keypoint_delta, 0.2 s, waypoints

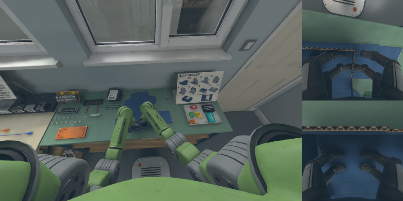R -30 862 353, 0 100 1, -98 0 -21, 32, tips 19 -24 130, 18 24 130, -18 24 130, -18 -24 130. L -166 827 296, -1 100 1, -98 0 -20, 31, tips 18 24 131, 18 -24 131, -18 -8 130, -18 7 130. Base. Camera 862, 0 83 56, 100 0 0

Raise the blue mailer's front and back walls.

R502513496516500502487500496t500495503i500509504m500507503r500495502 L502492491495500498504500500t500501500i500498500m500498500r500502500
